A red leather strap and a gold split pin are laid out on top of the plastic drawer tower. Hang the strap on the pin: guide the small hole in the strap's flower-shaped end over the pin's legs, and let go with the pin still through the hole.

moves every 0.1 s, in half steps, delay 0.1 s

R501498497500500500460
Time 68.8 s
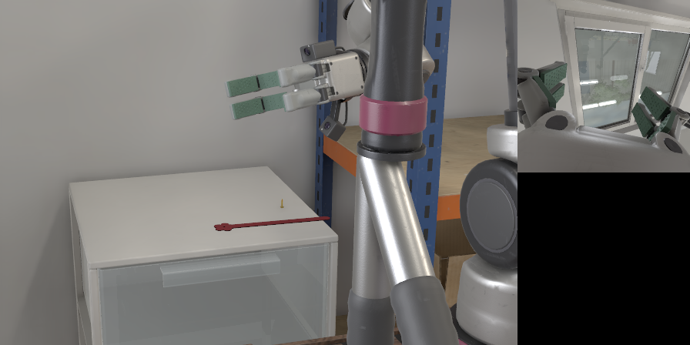C517 R499557513419507442555473421112

R495500503504500495460
R485504513506500487460
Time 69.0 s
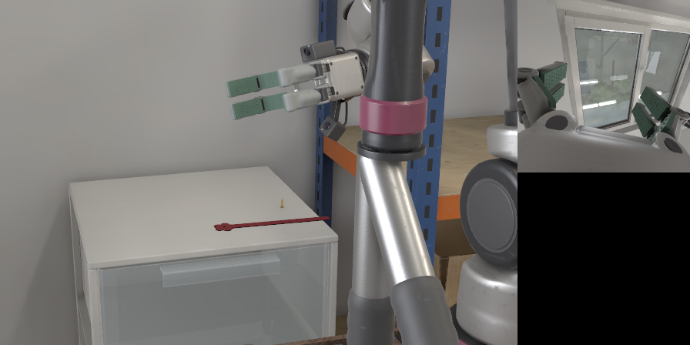C517 R499558513419507442555472421112

R474510522510498478500
R466516529515498470500
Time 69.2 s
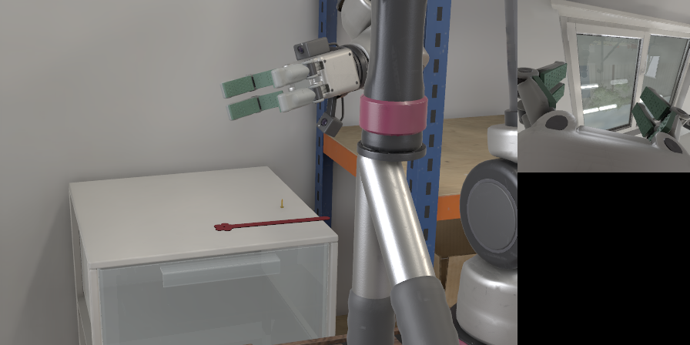C517 R497559515420514442553471420111

R466518533519500468460
R467518535518500467460
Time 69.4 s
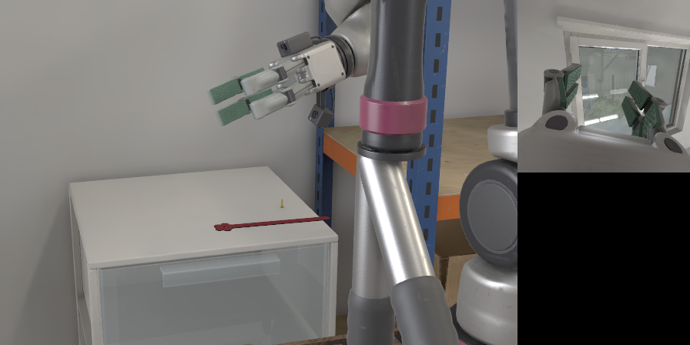C517 R494560518422523441552470420081

R470518536519500466462
R472518535519500466500
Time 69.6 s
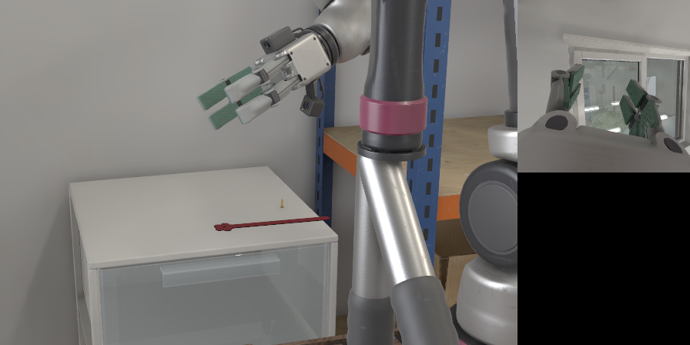C517 R490563523428540443548469418072

R475518533518500467500
R478520534518500467500
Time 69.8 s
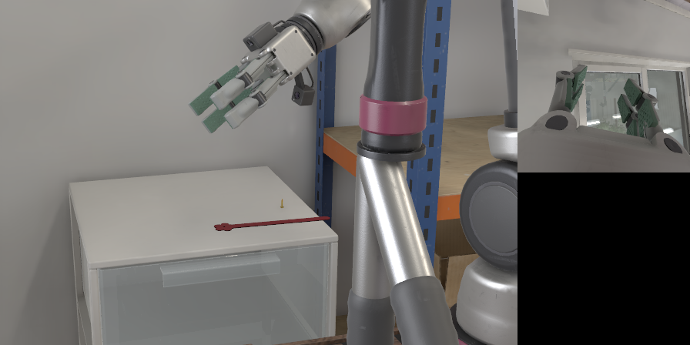C517 R487566527434552446544469416054

R478520534519498468500
R481522534519498468500
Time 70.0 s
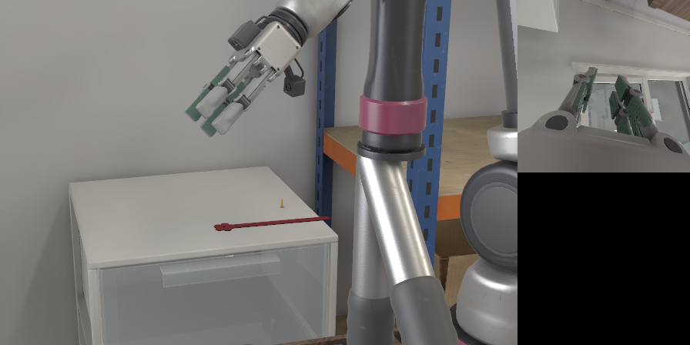C517 R484568531441563450541470414034

R485522534519500466500
R487522533519500466500
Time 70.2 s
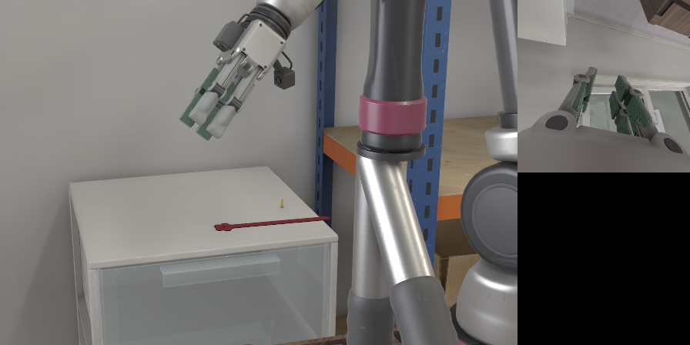C517 R482571535450573454538471412034

R489522532518498467500
R491524533518498467500
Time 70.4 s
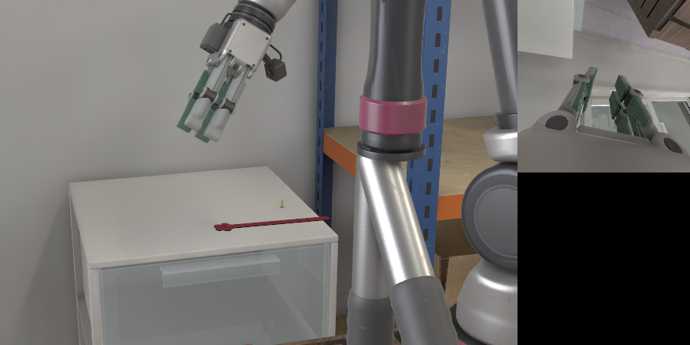C517 R481573539461582459535472411034

R494524534518498467500
R497526534518498467500
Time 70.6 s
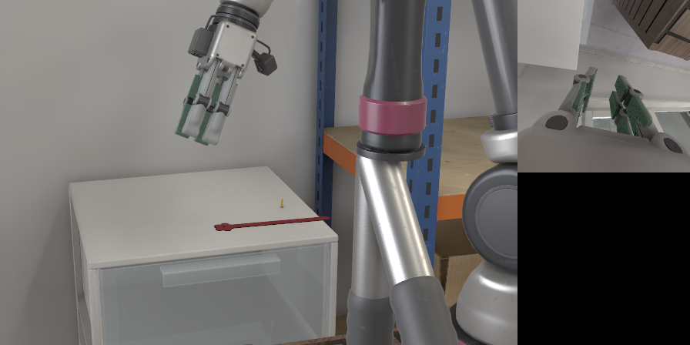C517 R480575542469587462533473410034

R500526532518500467500
R503526533519500466500
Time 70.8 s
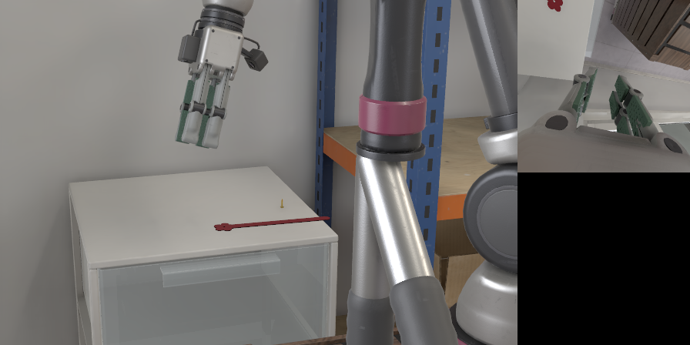C517 R479579547483594470530475408034

R506526534519498466500
R507528533518498467500
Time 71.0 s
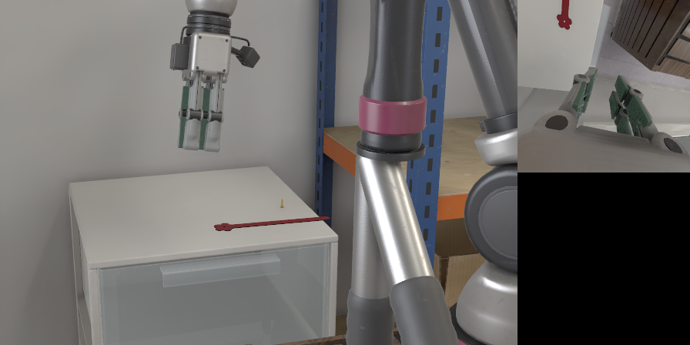C517 R479582551496597476527478406034

R510528533518498467500
R512528532518498467500
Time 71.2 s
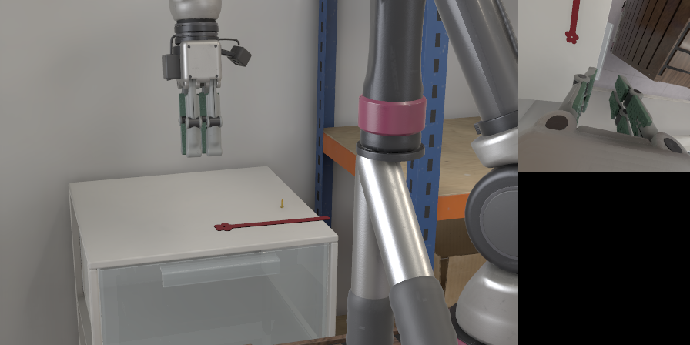C517 R480585554508598483526481405034

R515528533518498467500
R516528532518498467500
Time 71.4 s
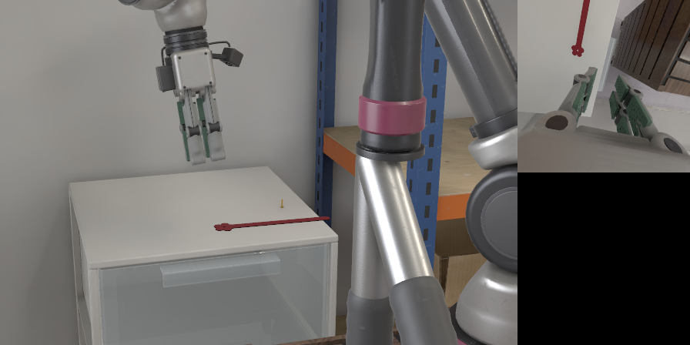C517 R480588558520597489524485404034

R519528533517498465500
R522530534518498464500
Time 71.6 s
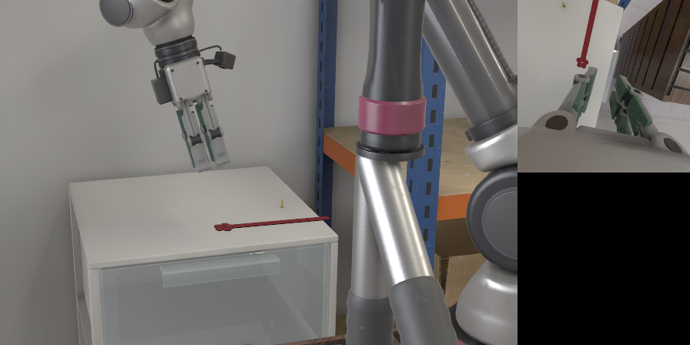C517 R482591562532595496523488404034

R524530534519496466500
R526530533518496467500
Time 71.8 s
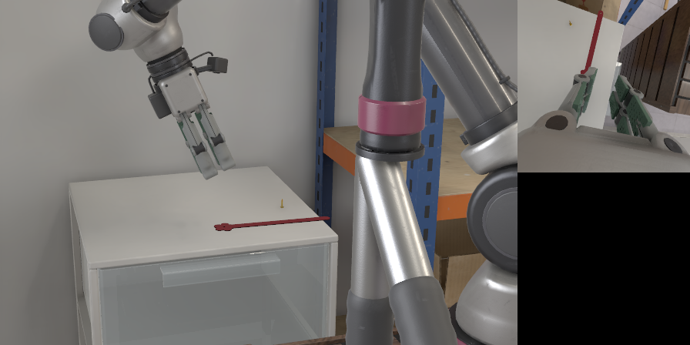C517 R484595566544590503523492403034

R529528530516498468500
R529528530516498468500
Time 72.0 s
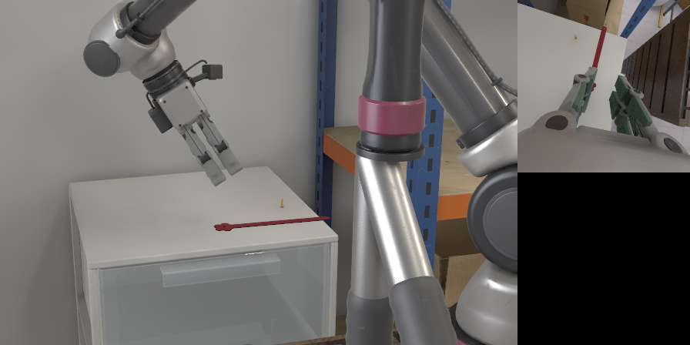C517 R486598570554584509523495403034

R526522524515498473500
R520516519511500480500
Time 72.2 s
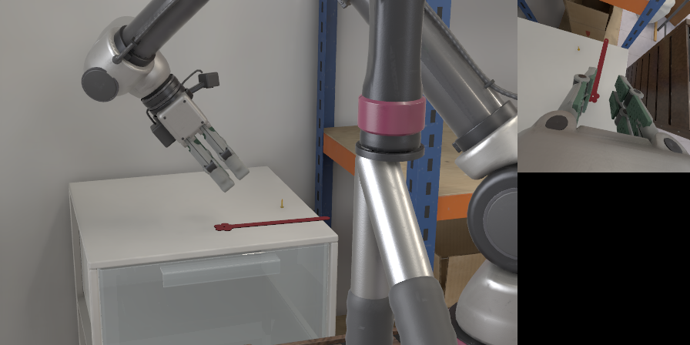C517 R488600573561578512523497403034

R515508510506500487500
hold
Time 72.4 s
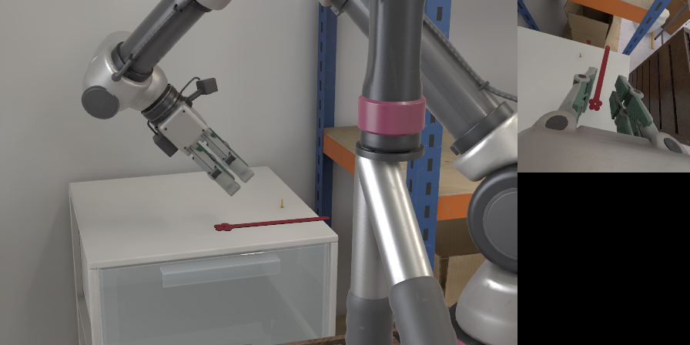C517 R490602575567572516523500403034

R503498498
hold
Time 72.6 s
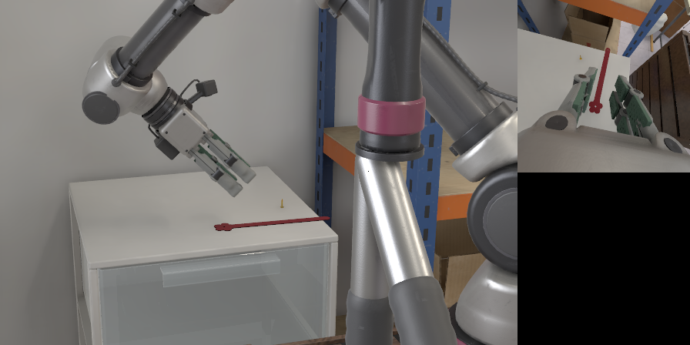C517 R491603576569571517523500403034

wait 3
R505496497
hold
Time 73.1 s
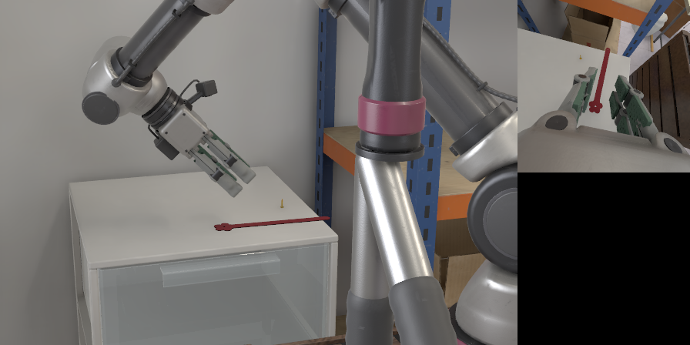C517 R491603575569571517524500403034

hold
R504500500
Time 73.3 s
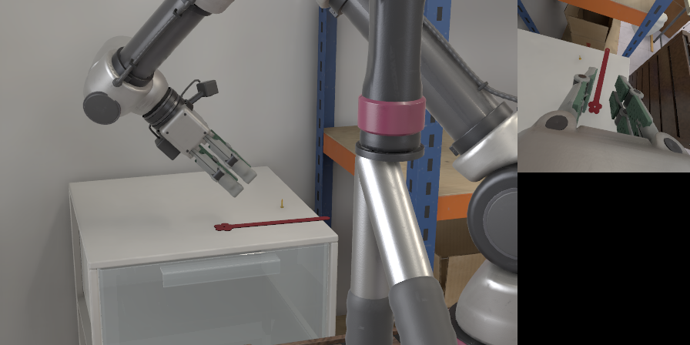C517 R491603575569571517524500403034

R510526501500498500500
R515554503500496500500
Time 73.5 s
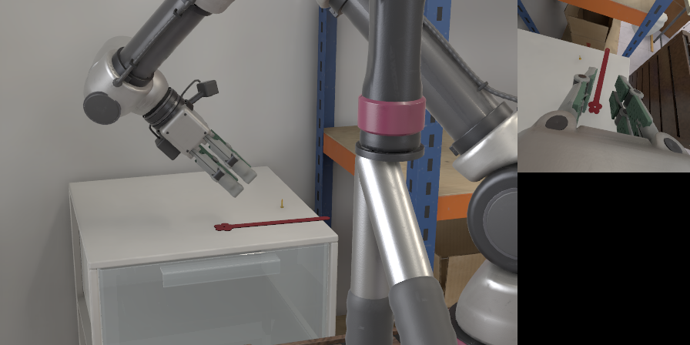C517 R491603575569571517524500403034

R513560502
R509550499
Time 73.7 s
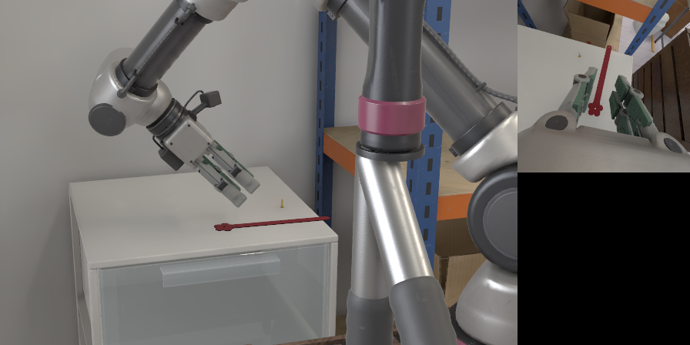C517 R493609576569570518525500403034

R503534498
R502520499
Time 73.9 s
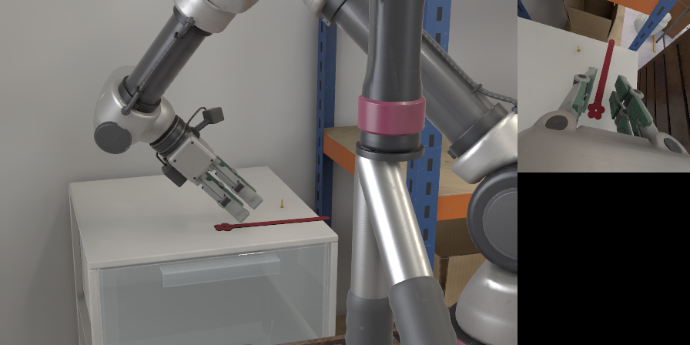C517 R494615576569570518525500403034

R502508499
hold
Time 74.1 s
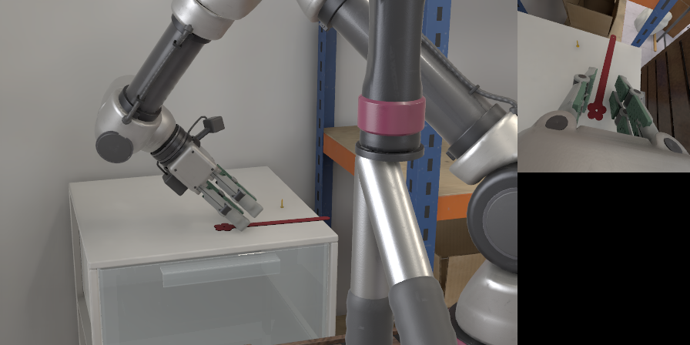C517 R494617576569570518525500403034

hold
R502502499501500502478
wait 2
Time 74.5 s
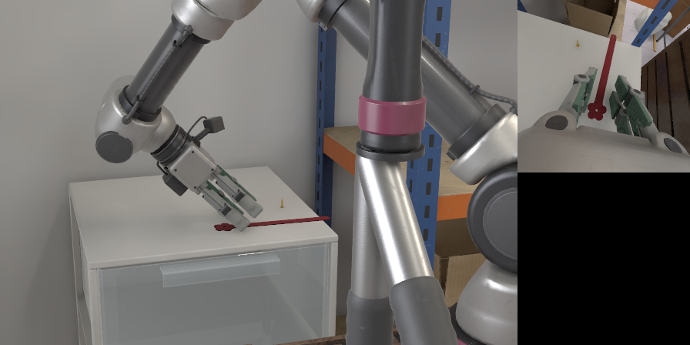C517 R494618576569571518525499403034

hold
hold
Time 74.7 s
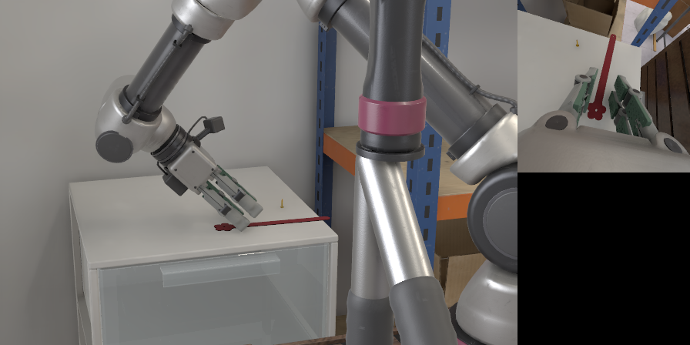C517 R494618576569571517525499403024

hold
R503494498
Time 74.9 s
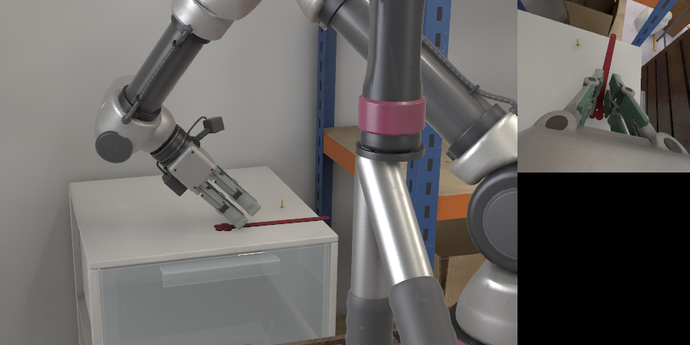C517 R493618576569571517525499403014

R503480498
R503468498
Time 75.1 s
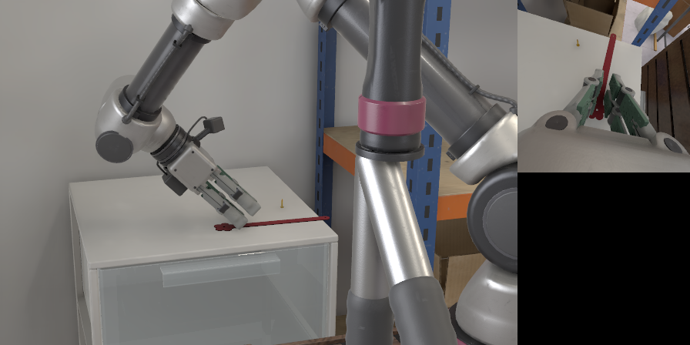C517 R493618576568571518525500403014

R502470499
R502480499
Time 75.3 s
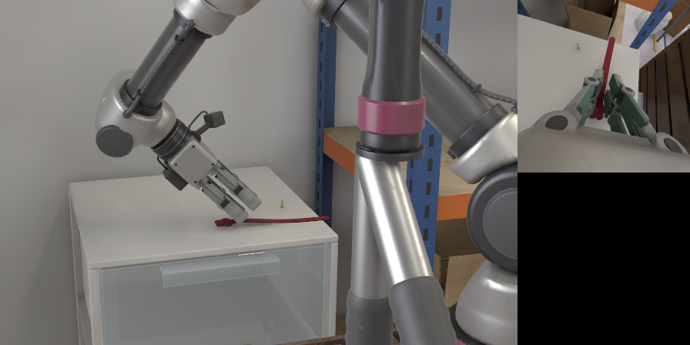C517 R494615576568571518525500403014

hold
hold
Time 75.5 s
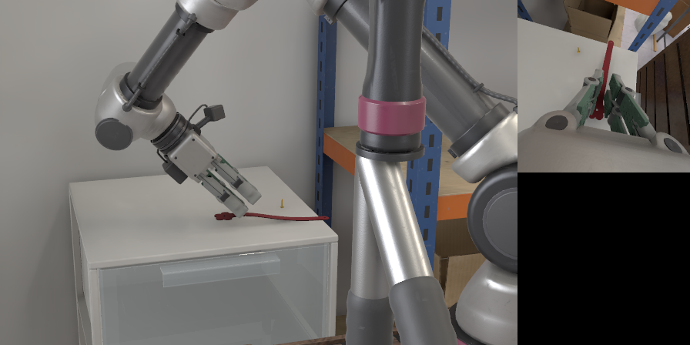C517 R494613576568571518525500403014

hold
R482492485500492500500
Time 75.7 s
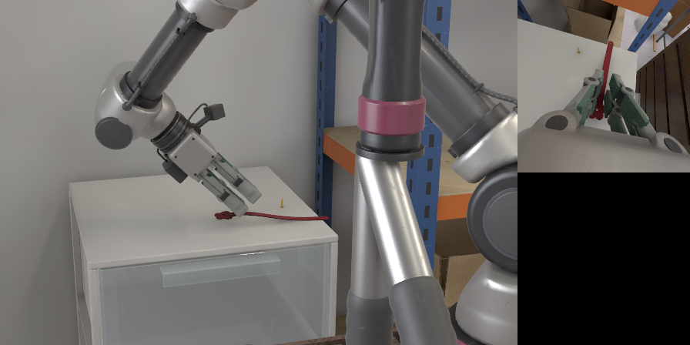C517 R494612576568571518525500403014

R462486474500484500500
R447488468502476499500
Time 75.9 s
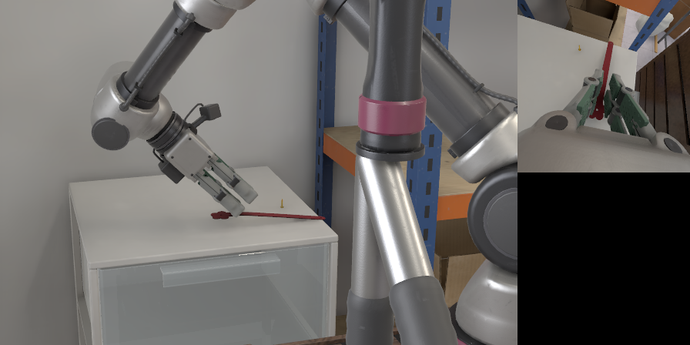C517 R491612574568571521529500404014

R445492469502470499500
R450496473500468500500
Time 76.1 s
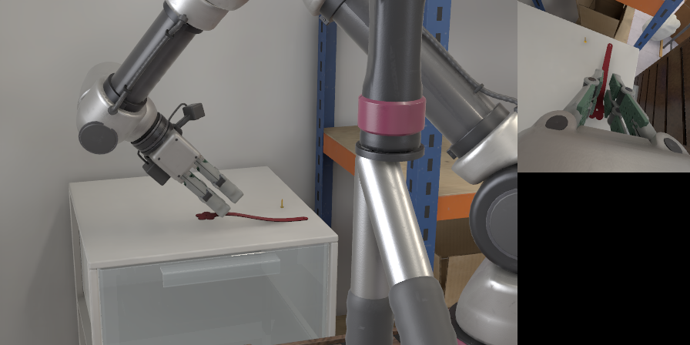C517 R485611571566570527538500408014

R459496482500468500500
R469496490500468500500
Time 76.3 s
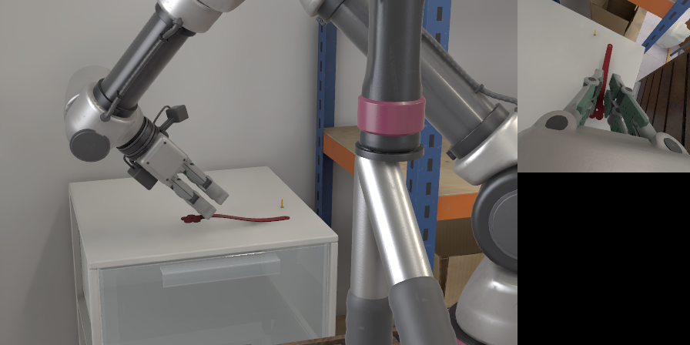C517 R479611568562570535549500413014

R476496495501468502500
R488498503499468503500
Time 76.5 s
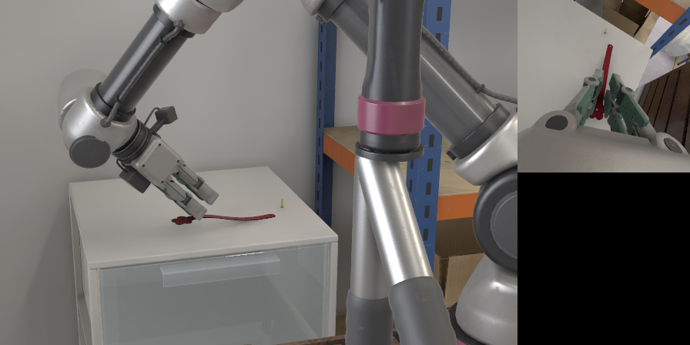C517 R476611568558570542559500420014

R493498508498468501500
R499496514500468500500
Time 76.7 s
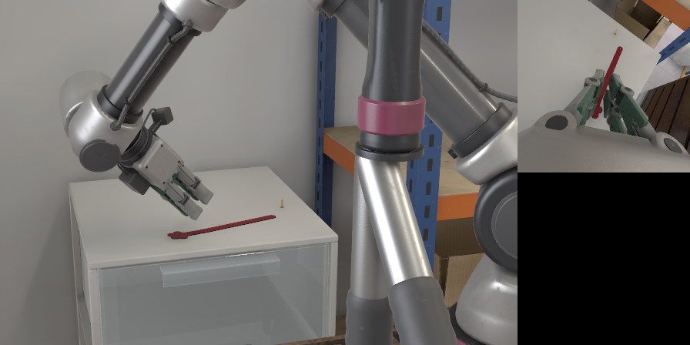C517 R475611568552570549569500427012

R502496515501474502500
R504496507501486502500
